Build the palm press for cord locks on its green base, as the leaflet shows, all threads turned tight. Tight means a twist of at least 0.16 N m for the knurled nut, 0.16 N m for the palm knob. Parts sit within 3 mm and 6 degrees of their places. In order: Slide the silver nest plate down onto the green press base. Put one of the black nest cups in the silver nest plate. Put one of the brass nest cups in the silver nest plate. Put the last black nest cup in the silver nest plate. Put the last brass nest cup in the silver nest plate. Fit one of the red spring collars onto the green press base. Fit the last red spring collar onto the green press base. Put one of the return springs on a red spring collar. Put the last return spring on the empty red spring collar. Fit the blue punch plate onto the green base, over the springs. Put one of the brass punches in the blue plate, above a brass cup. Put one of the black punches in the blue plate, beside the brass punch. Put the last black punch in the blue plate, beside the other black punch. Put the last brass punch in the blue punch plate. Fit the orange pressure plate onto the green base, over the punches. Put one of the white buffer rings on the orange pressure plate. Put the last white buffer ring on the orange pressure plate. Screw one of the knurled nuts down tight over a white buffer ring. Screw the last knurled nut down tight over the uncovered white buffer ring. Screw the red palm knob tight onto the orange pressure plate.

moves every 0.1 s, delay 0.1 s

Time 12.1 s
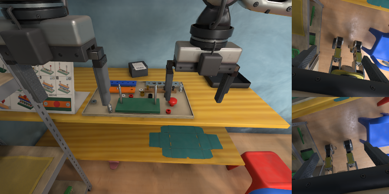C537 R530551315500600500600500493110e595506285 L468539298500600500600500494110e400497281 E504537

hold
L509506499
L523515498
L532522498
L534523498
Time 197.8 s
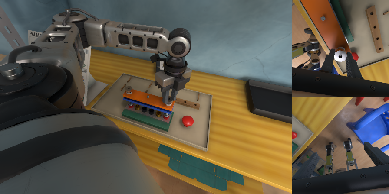C545 R586547265500600500560500420110e605504196 L523592338500600500591500540027e452533348 E553545

L501500500500553499500
L500500500500553499500e499497500
L500500500500553500500
L501500500500553500500
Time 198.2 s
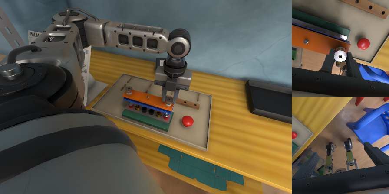C545 R586548265500600500560500420110e605504196 L523592338500600500593500462027e451533348 E553545

L501500500500554499500
L500500500500554499500
L500500500500553500500
L500500500500553500500
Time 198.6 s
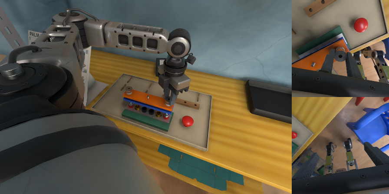C545 R586548265500600500560500420110e605504196 L523592338500600500536500407027e451533348 E553545

L500500500500553499500e501497500
L500500500501553500500
L500500500501553500500
L500500500500553499500
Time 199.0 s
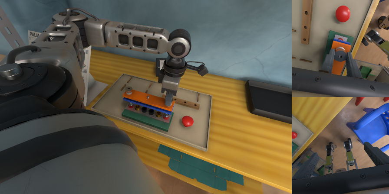C545 R586548265500600500560500420110e605504196 L523592338500600500458500409027e452533348 E553545

L500500500500553499500
L500500500500553499500
L501500500501553500500e501497501
L501500500501553499500
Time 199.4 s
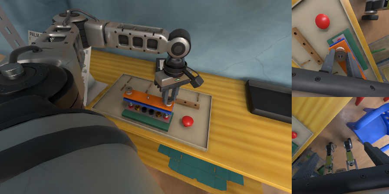C545 R586548265500600500560500420110e605504196 L523592338500600499406499467027e451533348 E553545

L501500500500554499500
L500500500500554499500
L500500500500553499500
L501500500500553500500
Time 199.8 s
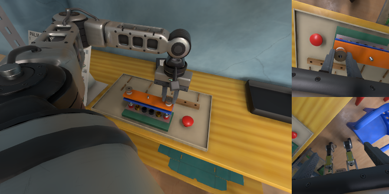C545 R586548265500600500560500420110e605504196 L523592338500600500411500546027e452533348 E553545

L501500500500553499500e500496501
L501500500500549499500
L501500500500531500500
hold
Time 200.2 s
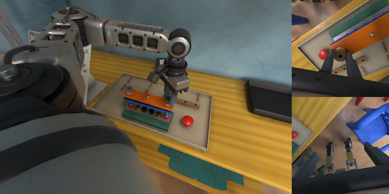C545 R586547265500600500560500420110e605503196 L523592338500600500465500594027e452532348 E553545

hold
hold
L500500500500478499512
L500500500500455500500
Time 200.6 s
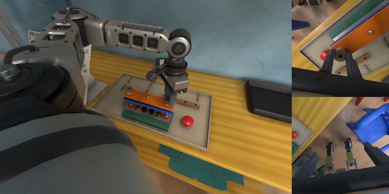C545 R586547265500600500560500420110e605503196 L523592338500600500465500594027e452532348 E553545

L500500500500447500500
L500500500500447500500
L500500500499447500500
L500500500499447500500e500497501
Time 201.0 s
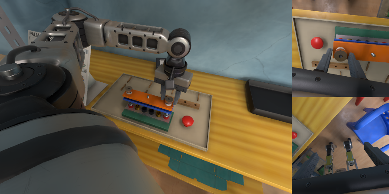C545 R586547265500600500560500420110e605503196 L523592338500600500409500541039e451532348 E553545

L500501500500447500500
L500500500500447500500
L499500500499447500500
L499500500499447501500
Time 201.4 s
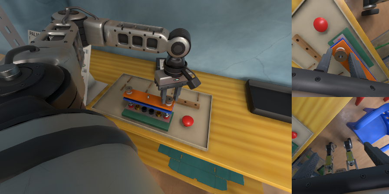C545 R586547265500600500560500420110e605503196 L523592338501600500407500463039e451532348 E553545

L500500500500447501500
L501500500500447500500
L500500500500447500500e500496501
L500500500500447500500
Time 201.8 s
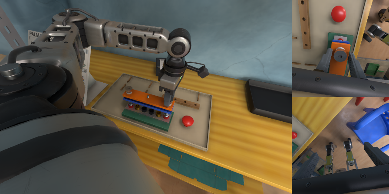C545 R586547265500600500560500420110e605503196 L523592338500600500463500407039e451533348 E553545

L500500500500447500500
L500500500499447500500
L500500500499447500500
L500500500500447500500
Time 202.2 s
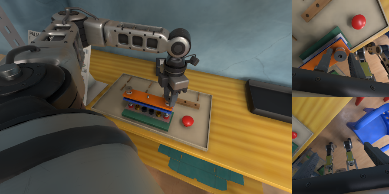C545 R586547265500600500560500420110e605503196 L523592338500600499541499409039e451532348 E553545

L500500500500447500500
L500500500500447500500
L500500500500446500500e500496501
L500500500499447500500
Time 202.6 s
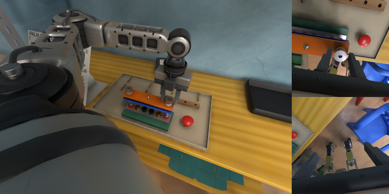C545 R586547265500600500560500420110e605503196 L523592338500600500594500467039e451533348 E553545

L500500500499447500500
L499500500500447500500
L500500500500447500500
L500500500500454500479
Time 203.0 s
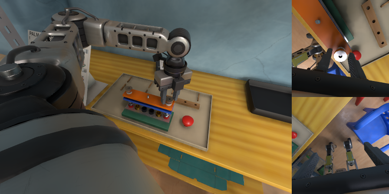C545 R586547265500600500560500420110e605503196 L523592338500600500589500545039e451532348 E553545

L500500500500491500500
L501500500500532500500
L500500500500550500500e501496501
L500500500500553500500
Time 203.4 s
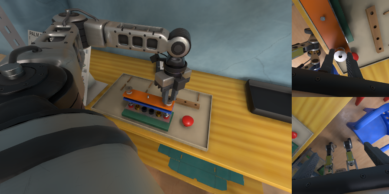C545 R586547265500600500560500420110e605503196 L523592338500600500592500540029e451533348 E553545

L500500500500553500500
L500500500500553500500
L500500500500553500500
L500500500500554500500
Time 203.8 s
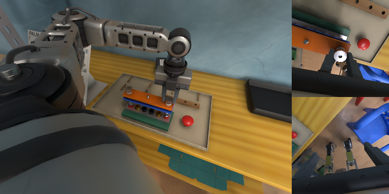C545 R586547265500600500560500420110e605503196 L523592338500600500592500462029e451532348 E553545

L500500500500554499500
L500500500500553499500e499497500
L500500500501553500500
L500500500501553500500
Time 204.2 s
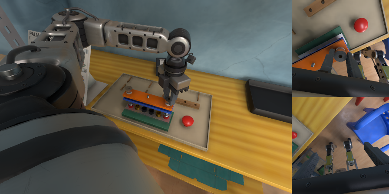C545 R586547265500600500560500420110e605504196 L523592338500600500536500407029e451533348 E553545

L500500500500553500500
L500500500500553500500
L500500500500553500500
Re500500499 L500500500500553500500e500497500
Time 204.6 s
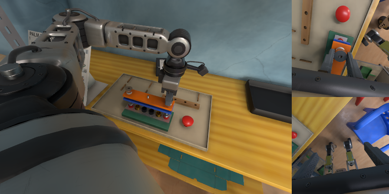C545 R586547265500600500560500420110e605503196 L523592338500600500458499409029e452533348 E553545

L500500500500553499500
L500500500500553499500
L500500500501553500500
L500500501501554500500
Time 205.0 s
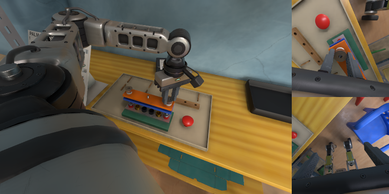C545 R586547265500600500560500420110e605503196 L523592338500600499406500467029e451532348 E553545

L500500501500554499500
L500500501500553499500e499497500
L500500501501553499500
L500500500501553499500
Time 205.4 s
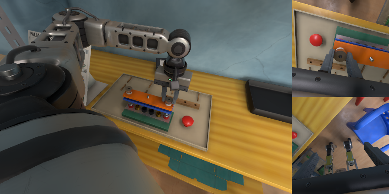C545 R586547265500600500560500420110e605503196 L523593338500600499411500546029e452533348 E553545

L500500500500553500500
L500500500500549500500
L500500500500531500500
hold
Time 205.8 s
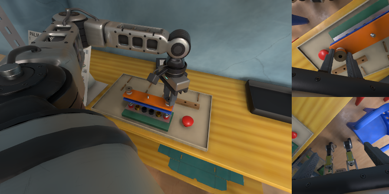C545 R586548265500600500560500420110e605503196 L523593338500600500465500594029e451533348 E553545

hold
hold
L500500500500478500510
Re500501500 L500500500500455500500e500497500
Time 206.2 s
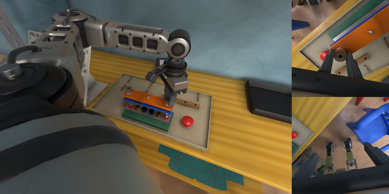C545 R586548265500600500560500420110e605503196 L523593338500600500465500594031e451533348 E553545

L500500500500447500500
L500500500500447500500
L500500500500447500500
L500500500500447500500
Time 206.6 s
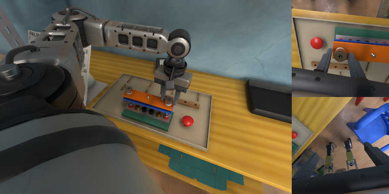C545 R586547265500600500560500420110e605503196 L523593338500600500409500541039e451532348 E553545

L500500500499447500500
L500500500499447500500e500497501
L500500500500447500500
L500500500500447500500
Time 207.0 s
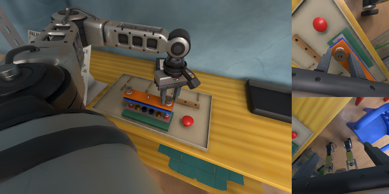C545 R586547265500600500560500420110e605503196 L523592338500600500407500462039e451532348 E553545

L500500500500447500500
L500500500500447500500
L500500500499447500500
L500500500499447500500
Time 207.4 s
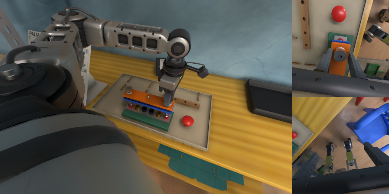C545 R586547265500600500560500420110e605503196 L523592338500600500463500407039e451532348 E553545

L500500500499447501500e501497501
L500500500500447500500
L500500500500447500500
L500500500500447500500
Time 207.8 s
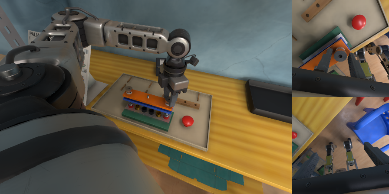C545 R586547265500600500560500420110e605503196 L523592338500600500541500409039e451532348 E553545

L500500500500447500500
L500500500499447500500
L500500500499447500500e501499500
L500500500500447500500
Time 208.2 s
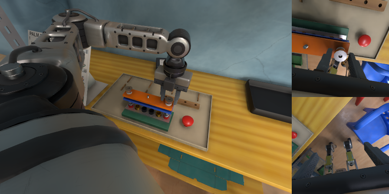C545 R586547265500600500560500420110e605503196 L523592338500600500594500467039e451533348 E553545

L500500500500447500500
L500500500500447500500
L500500500500447500500e499497501
L500500500499454500479
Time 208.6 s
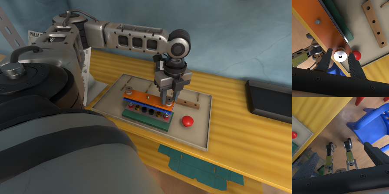C545 R586548265500600500560500420110e605503196 L523593338500600500589500545039e451533348 E553545

L500499500500491500500
L500500500500531500500
L500500500500550500500
L500500500500554500500
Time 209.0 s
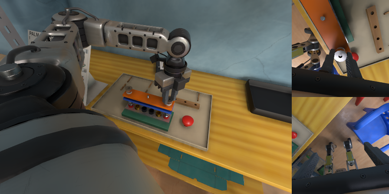C545 R586547265500600500560500420110e605503196 L523592338500600499591500541027e451532348 E553545

L500500500501554500500
L500500500500553499500
L500500500500553500500e499496501
L500500500500553500500
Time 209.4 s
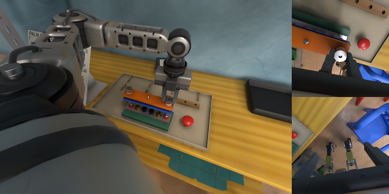C545 R586547265500600500560500420110e605503196 L523592338500600499592500462027e451533348 E553545

L500500500500553499500
L500500500501553499500
L500500500500553499500
L500500500500553500500
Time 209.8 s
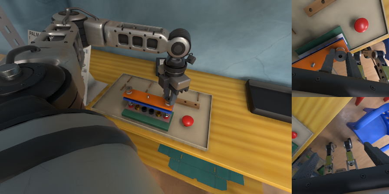C545 R586547265500600500560500420110e605503196 L523592338500600500536500407027e451532348 E553545

L500500500500553500500e500496501
L500500500500553500500
L500500500501553500500
L500500500500554500500
